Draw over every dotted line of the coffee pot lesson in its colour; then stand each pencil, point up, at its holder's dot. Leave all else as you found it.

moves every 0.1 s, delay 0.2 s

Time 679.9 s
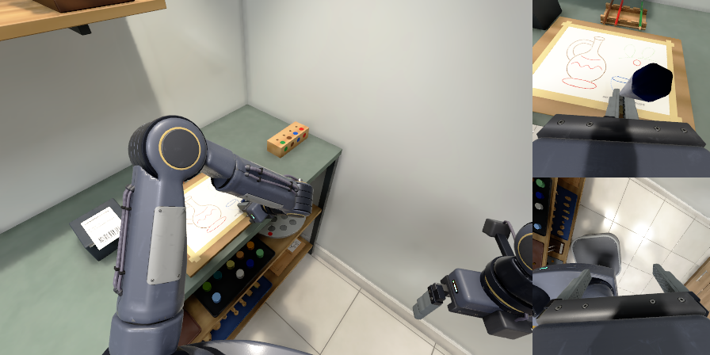C545 R581618282500600500598500479110e582545205 L482648370437563544557499582006e464559324

L483495502
L472496503
L477499502
L489501501
L497503500
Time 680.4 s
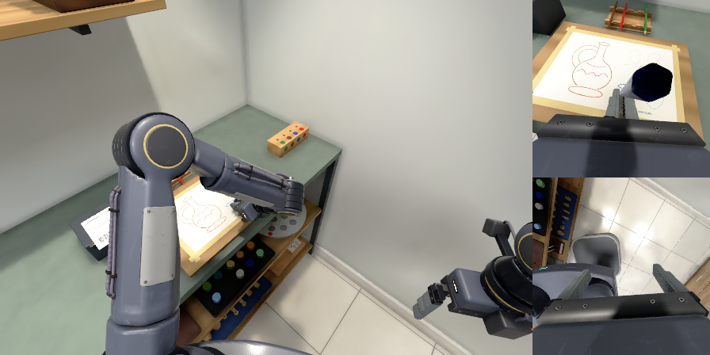C545 R581618282500600500598500479110e583545205 L475647369437564543557500582006e459556322

L499505499
L502504497
L504502496
L505502495
L506502495
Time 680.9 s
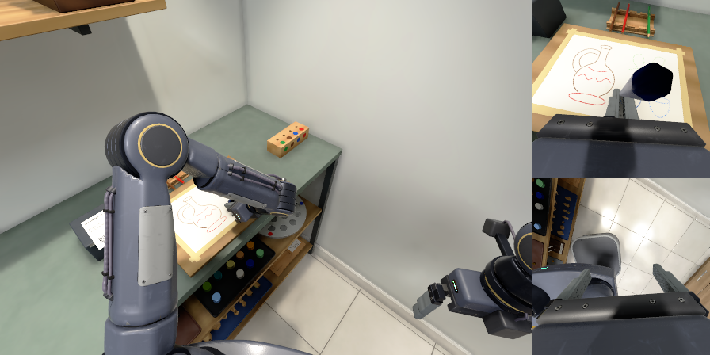C545 R581618282500600500598500479110e583545206 L473648370436563544556500583006e458557322

L506502496
L506502496
L506502496
L506502497
L507502497
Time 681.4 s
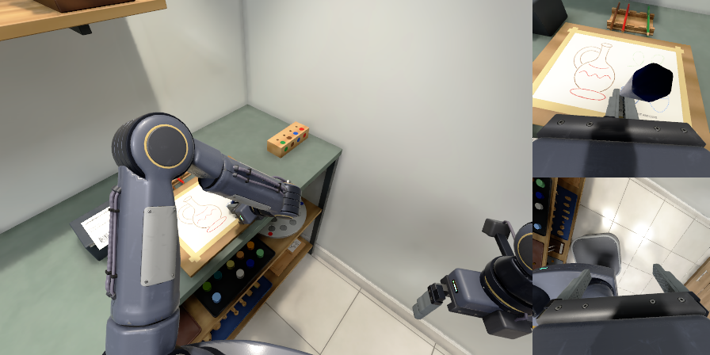C545 R581618282500600500598500479110e583545206 L475648368436563544556500583006e460557323

L507502498
L507502498
L507502499
L507502499e500503503
L507502499
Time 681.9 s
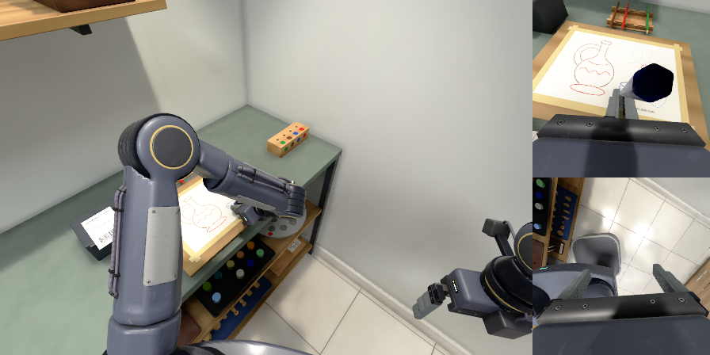C545 R581618282500600500598500479110e583545206 L477648368436563544556500583006e462557323

L506502500
L507502500
L507502501
L506502502
L505502503
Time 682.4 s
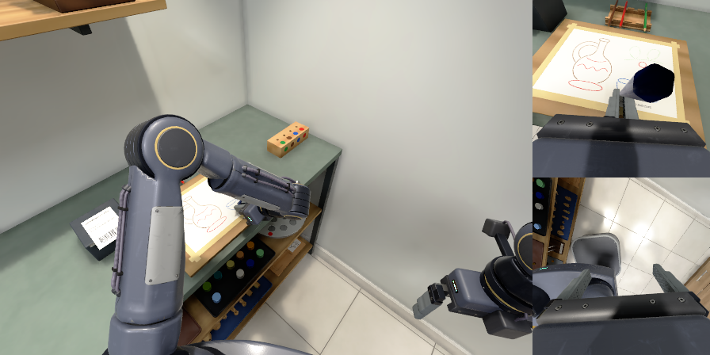C545 R581618282500600500598500479110e583545206 L480648368436563543556500583006e463559324

L504501504
L503499503
L500496504
L499495519
L499496534
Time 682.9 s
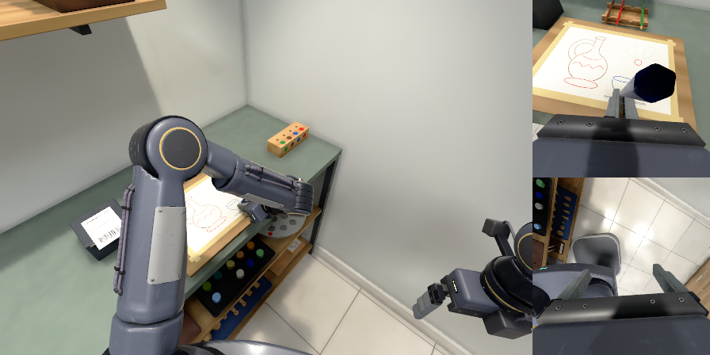C545 R581618282500600500598500479110e583545206 L482648369436564543556500583006e464559324

L499499527
L499501513
L500503502
L500504499
L500503499
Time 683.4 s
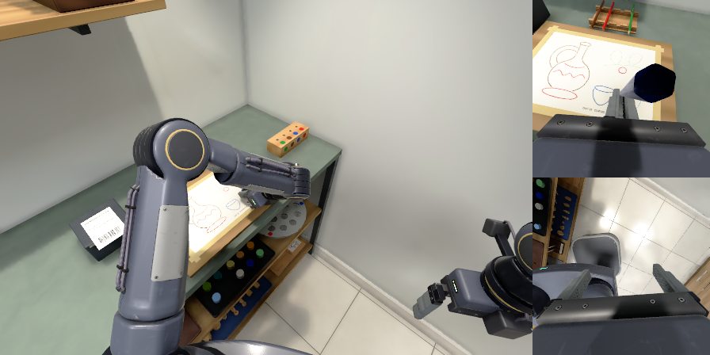C545 R581618282500600500598500479110e583545205 L482647381437564543556500583006e464562326

hold
hold
L502502497
L504502496
L505502495
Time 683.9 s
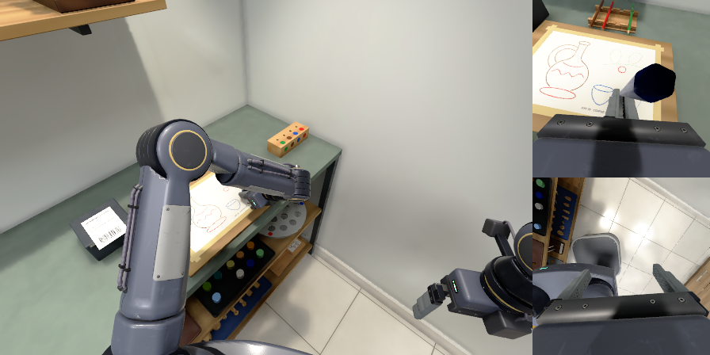C545 R581618282500600500598500479110e583545206 L482648381436564544556500583006e465562327

L505502494
L505502495
L506502496
L506502496
L506502496e500503502
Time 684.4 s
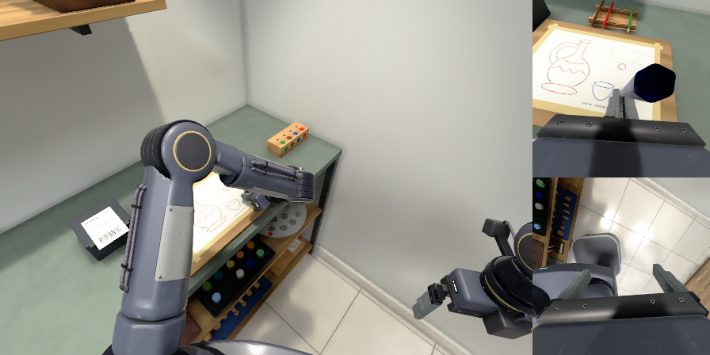C545 R581618282500600500598500479110e583545206 L484648379436563544556500583006e466563327

L506502497
L506502498
L507502498
L507502498
L507502499
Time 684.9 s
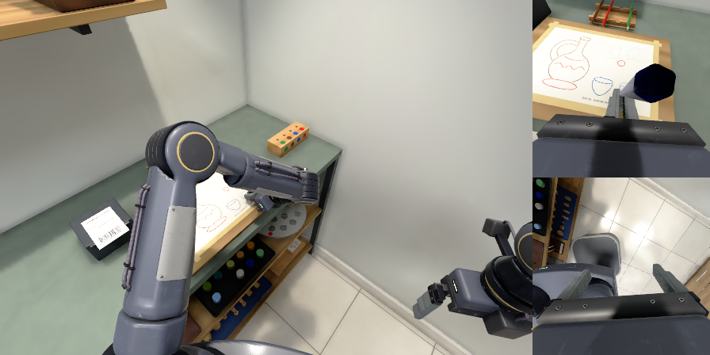C545 R581618282500600500598500479110e583545206 L487648379436563544556500583006e468563328

L506502499
L506502499
L506502500
L506502501
L506502502
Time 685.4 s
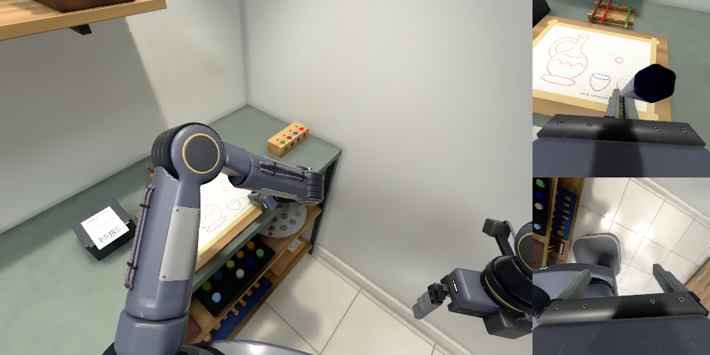C545 R581618282500600500598500479110e583545206 L489648379436563544556500583006e470564328

L505502503
L504501503
L502499502
L497496502
L482495507
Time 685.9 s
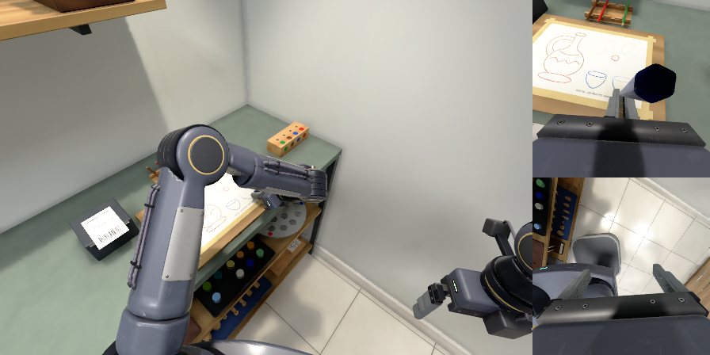C545 R581618282500600500598500479110e583545206 L492648380436564543556500583006e471565328

L469495512
L474499510
L488502504
L497503500
L500504500
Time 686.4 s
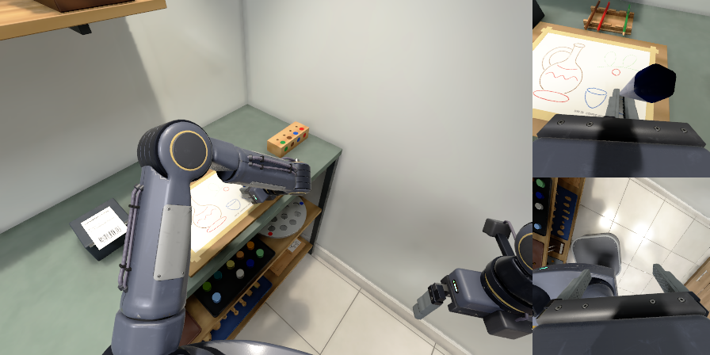C545 R581618282500600500598500479110e583545205 L482647384437564543557500582006e465563327

L501503501
L503502503
L504502504
L504502504
L504502504
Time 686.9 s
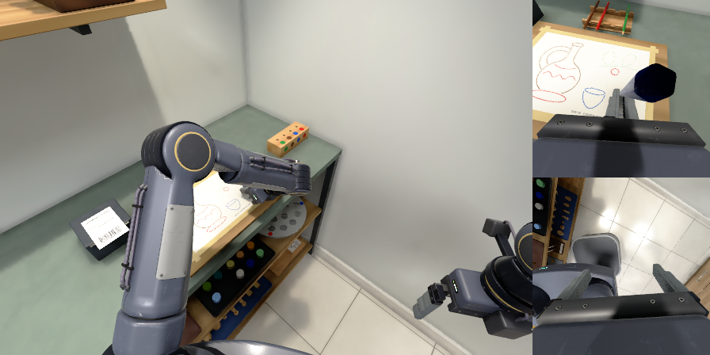C545 R581618282500600500598500479110e583545206 L483648386436563543556500583006e466564329

L504502504e499505504
L504502504
L504502504
L505502504
L505502503
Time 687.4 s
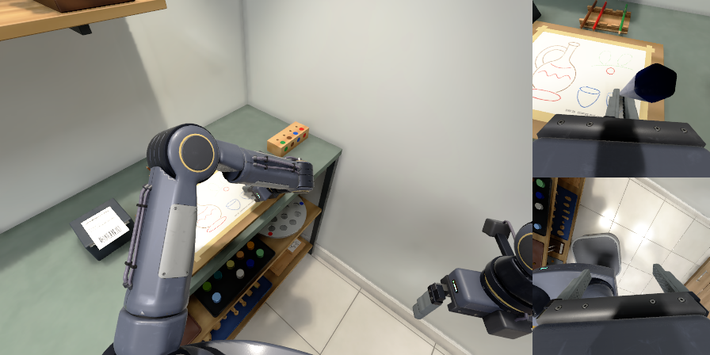C545 R581618282500600500598500479110e583545206 L485648388436563543556500583006e467566330

L505502503
L506502503
L506502502
L506502501
L505502499
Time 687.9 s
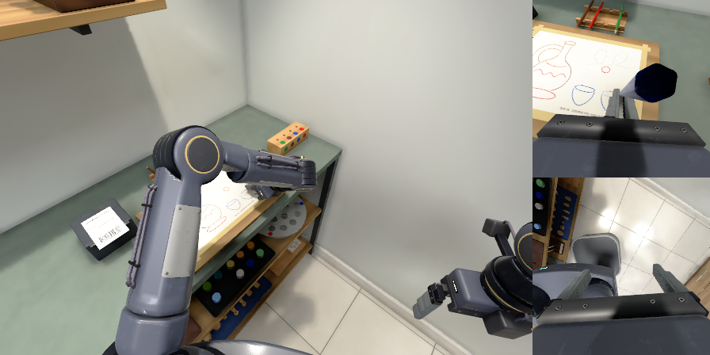C545 R581618282500600500598500479110e583545206 L487648389436563543556500583006e468567331

L504502497
L502502496
L501502495
L500502494
L499502493
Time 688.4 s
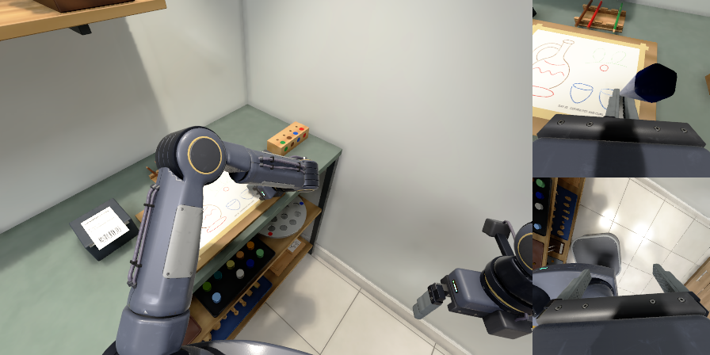C545 R581618282500600500598500479110e583545206 L488648389436563544557500582006e469568330

L497502493
L496502493
L496502493
L496501493
L497499495
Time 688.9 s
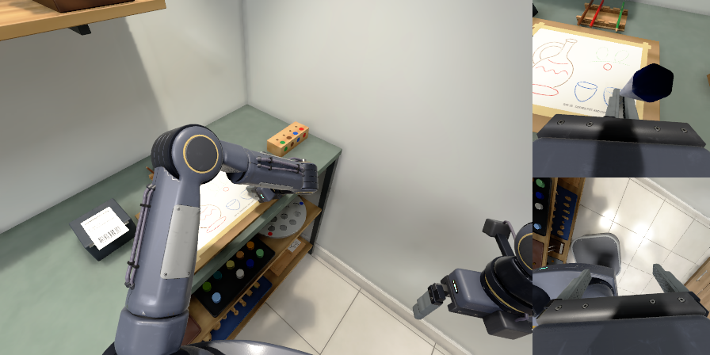C545 R581618282500600500598500479110e582545205 L487648387437564544557499582006e468566329

L497496498
L493495499
L488496497
L488498497
L493501498
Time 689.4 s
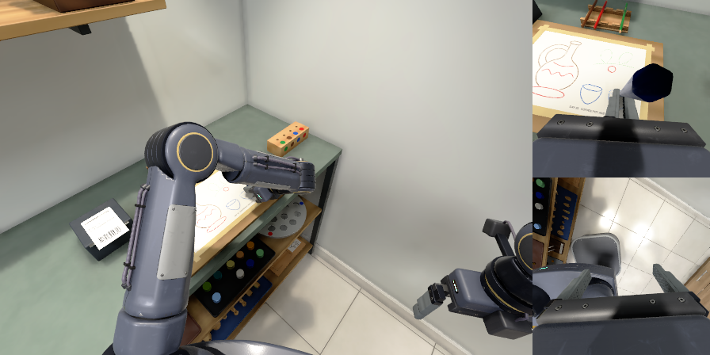C545 R581618282500600500598500479110e582545205 L485647385437564543557500582006e467565328

L497504499
L499505499
L499503499
hold
hold
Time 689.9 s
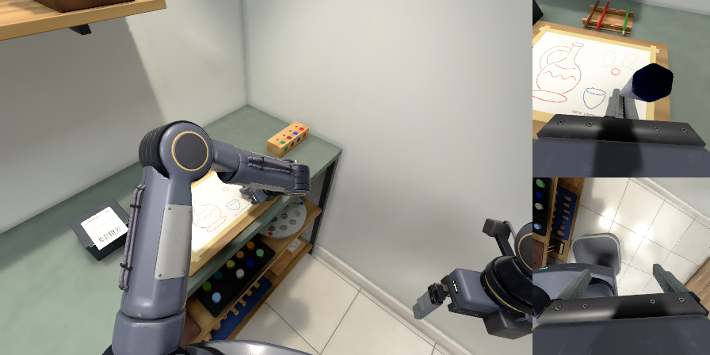C545 R581618282500600500598500479110e583545205 L482648385437564544556500583006e465564328

L497502497
L496502495
L495502493
L495502493
L496502493
L497502494
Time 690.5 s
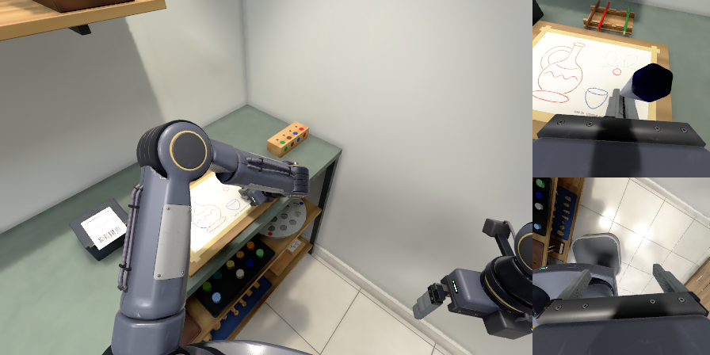C545 R581618282500600500598500479110e582545205 L482648384437564544557499582006e464563328

L499502494
L500502495
L502502496
L503502498
L504502499
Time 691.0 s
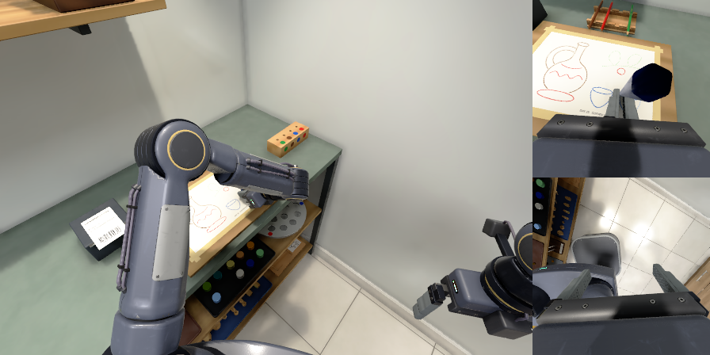C545 R581618282500600500598500479110e583545205 L481648382437563544557499582006e464562327

L505502500
L506502501
L507502503
L506502503
L505502503
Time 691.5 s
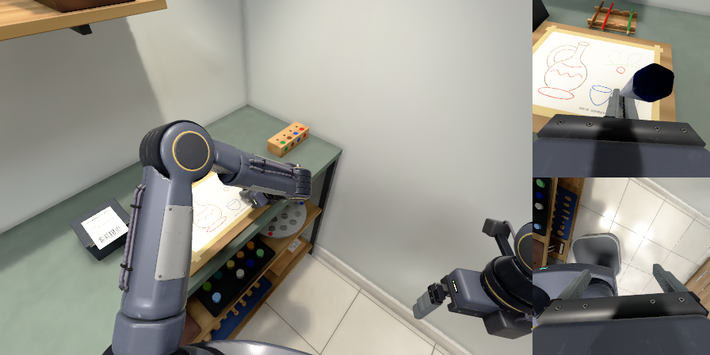C545 R581618282500600500598500479110e583545206 L483648382436563543556500583006e466563328

L505502503
L505502504
L504502504
L504502504
L504502505
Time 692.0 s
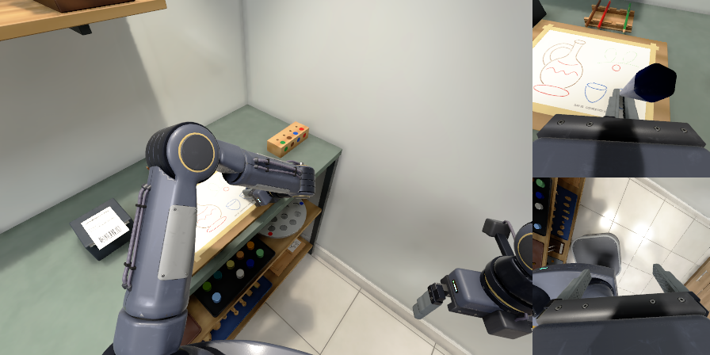C545 R581618282500600500598500479110e583545206 L485648384436563543556501583006e467564329

L504502505
L504502505e499505504
L503501505
L501499503
L500496501
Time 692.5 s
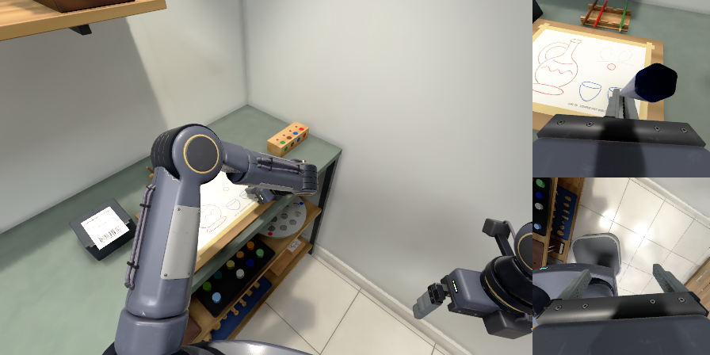C545 R581618282500600500598500479110e583545206 L487648386436563543556501583006e468566330

L501495502
L503495504
L504498504
L502501503
L500504501
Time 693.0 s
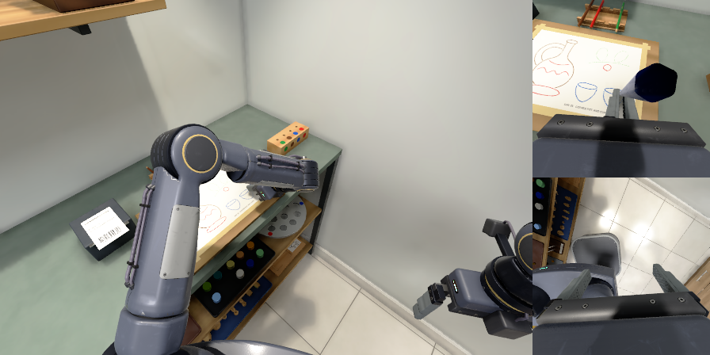C545 R581618282500600500598500479110e583545205 L488647387437564543557500582006e468566329

L500505499
L501503497
L503502495
L504502494
L504502494
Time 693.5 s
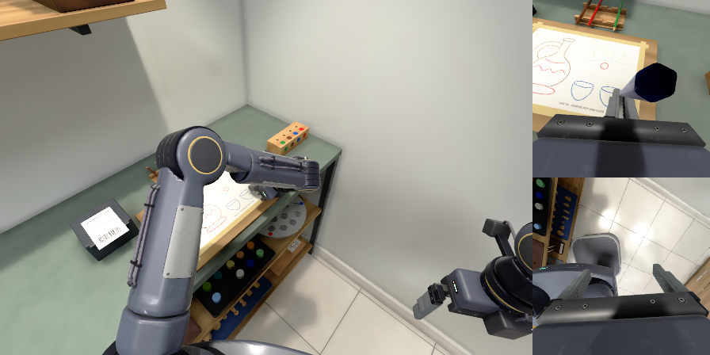C545 R581618282500600500598500479110e583545205 L489648388436564544557500582006e470567330

L504502493
L504502493
L503502493
L502502492
L502502492
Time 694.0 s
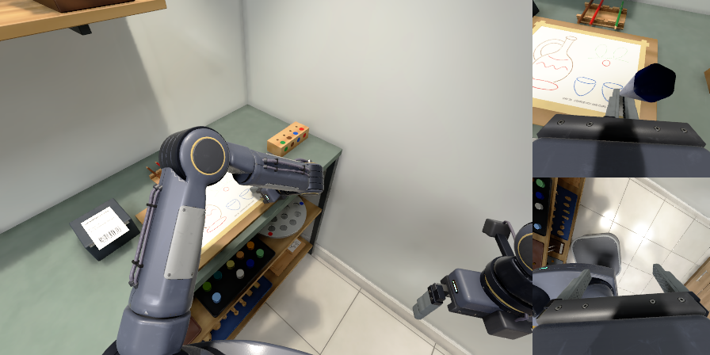C545 R581618282500600500598500479110e583545205 L491648386436563544557500582006e471567330

L501502492
L501502493
L500502493
L500502492
L500502492
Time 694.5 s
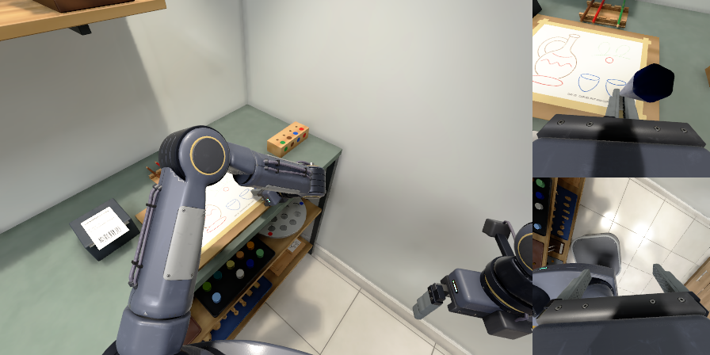C545 R581618282500600500598500479110e583545205 L492648384436563544557499582006e471566329

L499502492
L499502493
L497502493
L496502493
hold
